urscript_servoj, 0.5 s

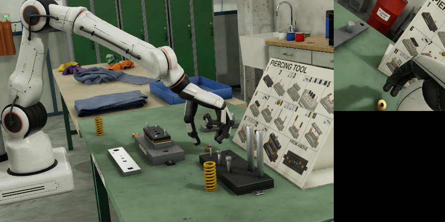R joints 36 14 104 24 38 -64, 605 -287 45, 0 0 -100, 100 -10 0, 49, tips 21 31 176, 34 101 178, 9 101 178, -14 57 94, -30 55 84. Torso joints 397. Base. Camera 129 -1501 469, 27 93 -24, 95 -30 -9
servoj([0.6239, 0.2519, 1.8230, 0.4248, 0.6609, -1.1220])
rq_move(163)
set_thumb([0.021, 0.031, 0.176])
set_index([0.034, 0.101, 0.178])
set_middle([0.009, 0.101, 0.178])
set_ring([-0.014, 0.057, 0.094])
set_little([-0.030, 0.055, 0.084])
set_torso([0.397])
set_base([0.000, 0.000, 0.0000])

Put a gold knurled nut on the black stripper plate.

servoj([0.6238, 0.2797, 1.8431, 0.4850, 0.6212, -1.1747])
rq_move(198)
set_thumb([0.022, 0.040, 0.176])
set_index([0.034, 0.090, 0.178])
set_middle([0.009, 0.092, 0.178])
